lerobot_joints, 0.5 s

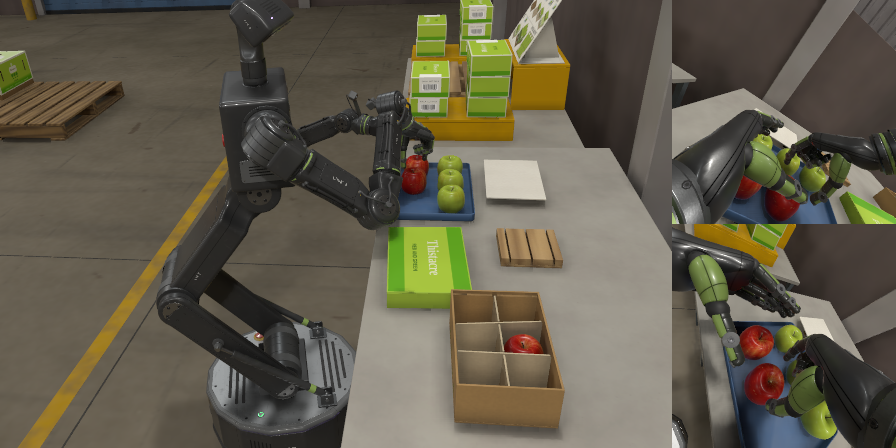R joints 49 6 -46 112 29 -104 31, 446 38 950, -1 0 -100, 86 51 -1, 44, tips 15 6 125, 15 87 125, 7 43 74, -10 40 66, -22 39 59. L joints -2 36 -10 132 43 -30 71, 440 110 994, 31 -93 -22, -94 -28 -18, 96, tips 15 12 123, 21 -106 124, 4 -106 125, -13 -107 122, -28 -104 102. Torso joints 392. Base. Camera 77 -1564 1693, 7 86 -50, 99 -11 -5
{"right_j1.pos": 49.4, "right_j2.pos": 5.6, "right_j3.pos": -45.7, "right_j4.pos": 111.5, "right_j5.pos": 29.3, "right_j6.pos": -104.1, "right_j7.pos": 31.3, "right_grip.pos": 46, "right_thumb_x.pos": 14.8, "right_thumb_y.pos": 6.0, "right_thumb_z.pos": 124.6, "right_index_x.pos": 15.2, "right_index_y.pos": 87.4, "right_index_z.pos": 125.4, "right_middle_x.pos": 6.6, "right_middle_y.pos": 43.2, "right_middle_z.pos": 74.3, "right_ring_x.pos": -9.8, "right_ring_y.pos": 40.1, "right_ring_z.pos": 65.7, "right_little_x.pos": -21.6, "right_little_y.pos": 39.3, "right_little_z.pos": 59.1, "left_j1.pos": -2.4, "left_j2.pos": 35.7, "left_j3.pos": -9.7, "left_j4.pos": 132.0, "left_j5.pos": 42.7, "left_j6.pos": -29.9, "left_j7.pos": 71.0, "left_grip.pos": 100, "left_thumb_x.pos": 15.0, "left_thumb_y.pos": 12.0, "left_thumb_z.pos": 123.1, "left_index_x.pos": 21.1, "left_index_y.pos": -105.6, "left_index_z.pos": 124.2, "left_middle_x.pos": 4.0, "left_middle_y.pos": -106.2, "left_middle_z.pos": 125.3, "left_ring_x.pos": -12.6, "left_ring_y.pos": -106.9, "left_ring_z.pos": 121.5, "left_little_x.pos": -28.2, "left_little_y.pos": -104.4, "left_little_z.pos": 102.2, "t1.pos": 391.8, "forward.pos": 0.0, "left.pos": 0.0, "turn_left.pos": 0.0}

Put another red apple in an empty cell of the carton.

{"right_j1.pos": 48.7, "right_j2.pos": 11.8, "right_j3.pos": -53.7, "right_j4.pos": 111.1, "right_j5.pos": 30.1, "right_j6.pos": -94.6, "right_j7.pos": 36.8, "right_grip.pos": 61, "right_thumb_x.pos": 14.8, "right_thumb_y.pos": -4.1, "right_thumb_z.pos": 124.6, "right_index_x.pos": 15.2, "right_index_y.pos": 97.4, "right_index_z.pos": 125.4, "right_middle_x.pos": 6.6, "right_middle_y.pos": 43.2, "right_middle_z.pos": 73.6, "right_ring_x.pos": -9.9, "right_ring_y.pos": 40.2, "right_ring_z.pos": 65.8, "right_little_x.pos": -21.4, "right_little_y.pos": 39.3, "right_little_z.pos": 59.2, "left_j1.pos": -2.4, "left_j2.pos": 35.8, "left_j3.pos": -9.7, "left_j4.pos": 132.1, "left_j5.pos": 42.7, "left_j6.pos": -29.9, "left_j7.pos": 71.0, "left_grip.pos": 100, "left_thumb_x.pos": 15.0, "left_thumb_y.pos": 12.0, "left_thumb_z.pos": 123.1, "left_index_x.pos": 21.1, "left_index_y.pos": -105.6, "left_index_z.pos": 124.2, "left_middle_x.pos": 4.0, "left_middle_y.pos": -106.2, "left_middle_z.pos": 125.3, "left_ring_x.pos": -12.6, "left_ring_y.pos": -106.9, "left_ring_z.pos": 121.5, "left_little_x.pos": -28.2, "left_little_y.pos": -104.4, "left_little_z.pos": 102.2, "t1.pos": 391.5, "forward.pos": -0.1, "left.pos": -0.2, "turn_left.pos": 0.0}
